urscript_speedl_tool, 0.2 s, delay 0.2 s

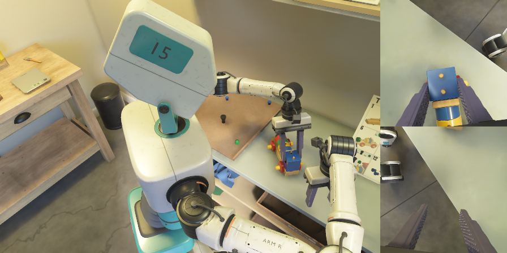R 316 857 476, 0 100 0, 99 0 11, 60. L 285 900 695, 3 94 -34, -100 0 -9, 50. Base. Camera 987, -8 70 71, 99 12 0

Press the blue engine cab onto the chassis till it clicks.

speedl(in_tool([0.000, 0.000, 0.000, 0.00, 0.00, 0.00]), a=5) # right
rq_move(135) # right
speedl(in_tool([0.004, 0.001, -0.004, 0.02, 0.01, -0.01]), a=5) # left
rq_move(126) # left
set_base([0.000, 0.000, 0.00])
